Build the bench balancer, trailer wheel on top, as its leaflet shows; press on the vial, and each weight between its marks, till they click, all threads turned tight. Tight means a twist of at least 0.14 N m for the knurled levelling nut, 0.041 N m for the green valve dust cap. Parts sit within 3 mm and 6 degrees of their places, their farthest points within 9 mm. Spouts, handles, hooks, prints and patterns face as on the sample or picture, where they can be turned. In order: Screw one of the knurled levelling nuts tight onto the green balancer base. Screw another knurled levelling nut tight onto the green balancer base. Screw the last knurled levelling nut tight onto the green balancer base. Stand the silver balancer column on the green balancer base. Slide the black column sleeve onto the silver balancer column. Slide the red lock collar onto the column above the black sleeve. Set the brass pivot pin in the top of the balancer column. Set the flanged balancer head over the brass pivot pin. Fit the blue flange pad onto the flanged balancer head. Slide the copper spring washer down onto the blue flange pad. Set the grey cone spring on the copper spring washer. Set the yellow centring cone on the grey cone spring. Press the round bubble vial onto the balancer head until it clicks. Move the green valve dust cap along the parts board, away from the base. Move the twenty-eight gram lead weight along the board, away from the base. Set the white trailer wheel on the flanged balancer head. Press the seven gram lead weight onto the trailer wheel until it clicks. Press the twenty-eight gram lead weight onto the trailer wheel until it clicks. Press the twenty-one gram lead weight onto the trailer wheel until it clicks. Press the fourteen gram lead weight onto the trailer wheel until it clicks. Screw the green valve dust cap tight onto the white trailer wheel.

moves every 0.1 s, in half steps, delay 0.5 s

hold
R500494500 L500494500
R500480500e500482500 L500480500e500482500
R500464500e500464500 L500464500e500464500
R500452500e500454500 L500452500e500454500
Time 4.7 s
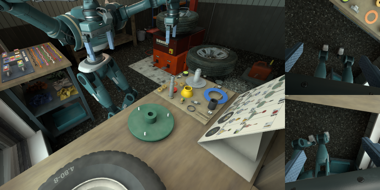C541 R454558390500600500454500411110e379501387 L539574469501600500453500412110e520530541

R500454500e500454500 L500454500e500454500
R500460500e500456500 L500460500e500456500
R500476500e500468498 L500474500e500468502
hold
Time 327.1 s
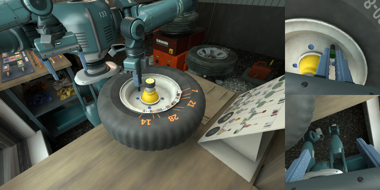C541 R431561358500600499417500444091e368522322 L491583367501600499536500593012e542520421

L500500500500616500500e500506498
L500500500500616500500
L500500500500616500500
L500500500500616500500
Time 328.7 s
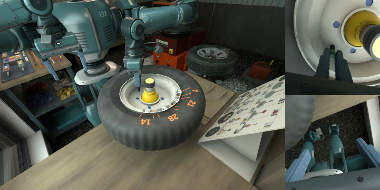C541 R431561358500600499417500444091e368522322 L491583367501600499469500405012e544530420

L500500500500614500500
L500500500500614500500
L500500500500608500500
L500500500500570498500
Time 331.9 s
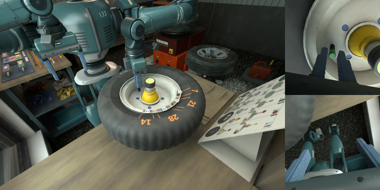C541 R431561358500600499417500444091e368522322 L491583367501600500548499412021e544527420

L500498500500384500500
L500500500500384500500
L500500500500386500500
L500500500500386500500e498484502
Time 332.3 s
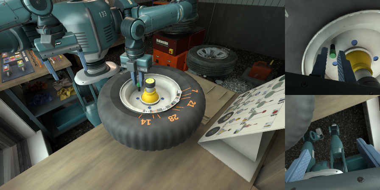C541 R431561358500600499417500444091e368522322 L491583367501600499594499466021e544526420

L500500500500386500500
L500500500498384500500
L500500500498384500500
L500500500500384500500
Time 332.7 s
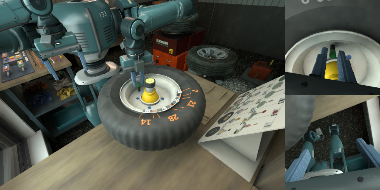C541 R431561358500600499417500444091e368522322 L491583367501600500584499554021e543523420

L500500500500392502500e494480501
L500500500500432500500
L500498502500472500500
L500500500
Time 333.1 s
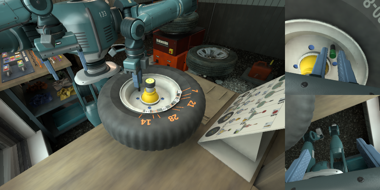C541 R431561358500600499417500444091e368522322 L491583367501600499528500596021e542521421

hold
L500500500500500500488
hold
L500500500
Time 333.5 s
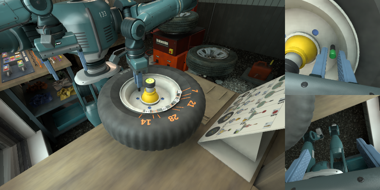C541 R431561358500600499417500444091e368522322 L491583367501600499458501591021e542517421

hold
L500500500500508500500
L500500500500544500500
L500500500500582500500
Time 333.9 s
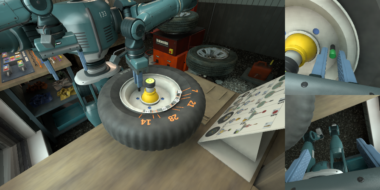C541 R431561358500600499417500444091e368522322 L491583367501600499457501590018e542517421

L500500500500602500500
L500500500500608500500
L500500500500608500500
L500500500500608498500
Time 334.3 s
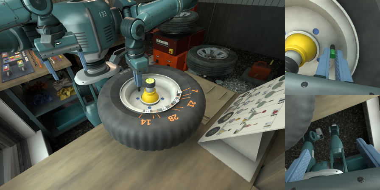C541 R431561358500600499417500444091e368522322 L491583367501600499461501592012e542518421

L500500500500608498500
L500500500502608500500
L500500500502608500500e500504498
L500500500500608500500
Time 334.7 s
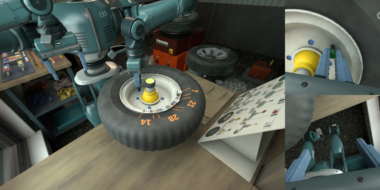C541 R431561358500600499417500444091e368522322 L491583367501600499523501597012e543520421

L500500500500606500500
L500500500500608500500
L500500500500608500500
L500500500500608500500
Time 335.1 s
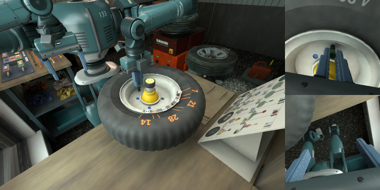C541 R431561358500600499417500444091e368522322 L491583367501600499584499554012e543524421

L500500500500608500500
L500500500500608500500
L500500500500606500500e497504496
L500500500500608500500
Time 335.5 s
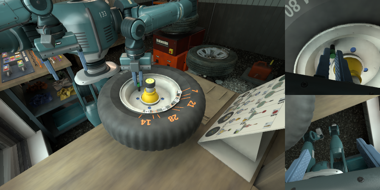C541 R431561358500600499417500444091e368522322 L491583367501600500596499471012e544526420

L498500500500608500500
L498500500500608500500
L500500500500606500500
L500500500500608500500
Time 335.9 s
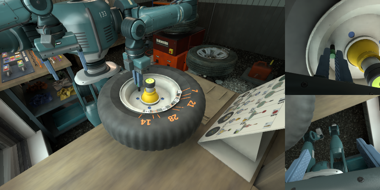C541 R431561358500600499417500444091e368522322 L491583367501600500548499412012e544528420

L500500500500608498500e502502502
L500502500500602498500
L500500500500566500500
hold
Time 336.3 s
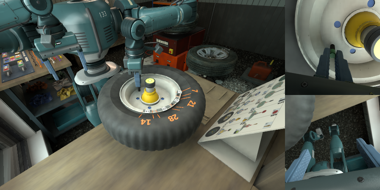C541 R431561358500600499417500444091e368522322 L491583367501600500473500404012e544530420

L500500500500506500500
hold
hold
L498500498
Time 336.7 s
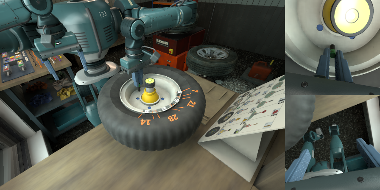C541 R431561358500600499417500444091e368522322 L491583367501600499417501445012e544531420

L497500496
hold
hold
hold
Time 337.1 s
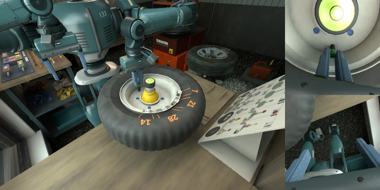C541 R431561358500600499417500444091e368522322 L491583368501600499414501449012e544531420

L498502498500500502512
hold
hold
hold
hold
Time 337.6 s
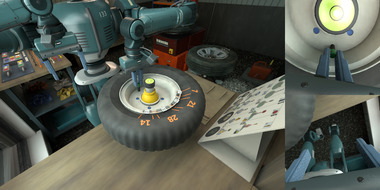C541 R432561358500600499417500444091e368522322 L490583367502600500414501449012e544531419

hold
hold
hold
hold
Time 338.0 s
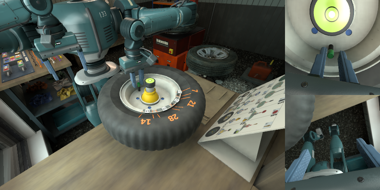C541 R431561358500600499417500444091e368522322 L490583367501600500414501449024e544531419

L500476500
L500452500
L505432503498502498500
L512430510500506500536
